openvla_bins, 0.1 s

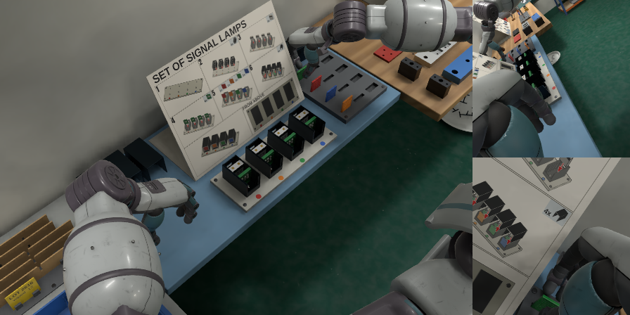R 186 -254 1630, -1 62 78, -70 -56 44, 18, tips 21 39 153, 30 78 154, 5 78 154. L -137 143 1175, 0 62 79, -72 55 -43, 62, tips 21 -16 153, 30 -99 155, 5 -99 155. Base. Camera 1173, 0 -62 -78

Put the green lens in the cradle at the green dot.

128 128 128 128 128 128 36 128 129 128 128 127 128 128 126 128 128 128 128 128 128 128 133 128 128 128 128 128 128 128 128 128 128 128 128
